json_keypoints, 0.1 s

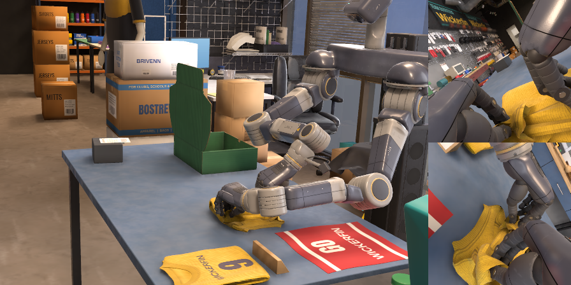R 455 117 841, 2 -26 -97, 100 6 0, 2, tips 15 40 124, 22 58 125, 5 57 126, -13 52 122, -28 53 109. L 574 108 840, -1 -59 -81, -17 80 -58, 0, tips 16 -38 125, 21 -52 126, 8 -53 127, -13 -47 122, -27 -49 109. Base. Camera 1233 1411 1385, -41 -88 -23, -91 41 3
{"right": {"points": [452.7, 147.8, 956.7, 443.6, 116.3, 840.7, 465.5, 117.6, 840.7], "thumb": [14.9, 40.5, 124.3], "index": [21.9, 57.9, 125.1], "middle": [4.8, 56.9, 125.6], "ring": [-13.1, 52.1, 122.2], "little": [-28.1, 53.1, 109.3]}, "left": {"points": [574.7, 178.7, 936.7, 572.3, 116.1, 833.8, 575.7, 100.0, 845.5], "thumb": [15.7, -37.5, 124.6], "index": [21.2, -52.3, 126.2], "middle": [8.2, -53.1, 126.7], "ring": [-12.6, -47.1, 121.8], "little": [-27.3, -49.1, 109.3]}, "base": [0.0, 0.0, 0.000]}

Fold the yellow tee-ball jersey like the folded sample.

{"right": {"points": [451.9, 147.9, 954.1, 443.6, 116.3, 838.2, 463.6, 117.5, 838.2], "thumb": [20.4, 77.8, 103.0], "index": [20.1, 39.7, 116.9], "middle": [5.0, 44.3, 120.0], "ring": [-12.9, 52.3, 121.8], "little": [-28.0, 53.1, 109.3]}, "left": {"points": [575.0, 178.5, 935.0, 573.1, 115.7, 832.3, 576.5, 99.8, 844.0], "thumb": [20.4, -76.4, 103.0], "index": [18.2, -28.2, 114.1], "middle": [4.8, -39.5, 118.9], "ring": [-12.6, -47.8, 121.8], "little": [-27.9, -49.2, 109.2]}}
